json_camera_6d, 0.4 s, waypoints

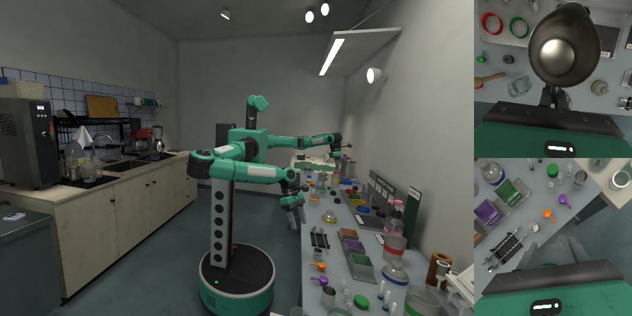R 263 277 892, 24 96 -13, -75 10 -65, 64. L 698 69 1458, 16 98 14, -33 19 -93, 8. Base. Camera 605, 4 -98 -20
{"right": {"position": [0.263, 0.277, 0.892], "rotation": [0.613, -0.257, -0.747, -0.751, 0.104, -0.652], "gripper": 0.064}, "left": {"position": [0.698, 0.069, 1.458], "rotation": [0.931, -0.105, -0.351, -0.328, 0.187, -0.926], "gripper": 0.008}, "base": [0.000, 0.000, 0.000]}

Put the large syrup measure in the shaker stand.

{"right": {"position": [0.262, 0.278, 0.891], "rotation": [0.612, -0.257, -0.748, -0.752, 0.104, -0.651], "gripper": 0.064}, "left": {"position": [0.697, 0.068, 1.457], "rotation": [0.930, -0.109, -0.351, -0.328, 0.187, -0.926], "gripper": 0.000}, "base": [0.055, -0.106, 0.003]}
